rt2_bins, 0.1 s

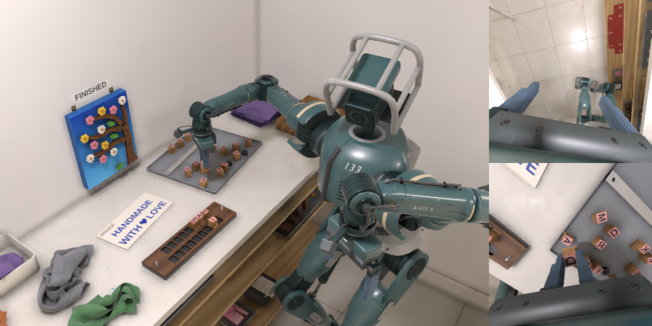R 326 -479 909, 0 0 -100, -12 -99 0, 21. L 369 348 1164, 0 0 -100, 0 -100 0, 110. Base. Camera 866 832 1927, -38 -71 -59, -88 48 -1

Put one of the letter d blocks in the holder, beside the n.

0 141 145 129 129 128 142 225 128 128 128 128 128 128 0 128 128 128
